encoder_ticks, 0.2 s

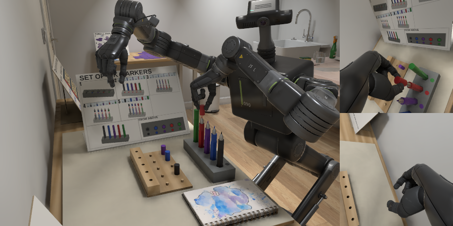R joints 130 23 -85 61 -84 79 -165, 649 -100 314, 0 0 -100, 89 45 0, 17, tips 15 25 124, 15 69 126, 6 44 74, -10 40 66, -21 39 60. L joints 108 28 -62 123 86 -86 43, 386 -7 202, 0 0 -100, -60 80 0, 3, tips 15 -35 124, 16 -60 125, 7 -45 63, -10 -43 56, -22 -42 51. Torso joints 149. Base. Camera 1026 709 536, -54 -77 -35, -81 58 -2
3524,2307,1076,2743,1093,2945,168,17,15,25,124,15,69,126,6,44,74,-10,40,66,-21,39,60,3279,2367,1347,3446,3028,1070,2541,3,15,-35,124,16,-60,125,7,-45,63,-10,-43,56,-22,-42,51,149,0,0,2048

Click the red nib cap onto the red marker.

3524,2307,1076,2743,1093,2945,168,17,15,24,124,15,69,126,6,44,74,-10,40,66,-21,39,60,3275,2374,1348,3461,3012,1078,2544,0,19,-62,112,21,-34,113,7,-45,63,-11,-42,56,-22,-42,50,149,0,0,2048
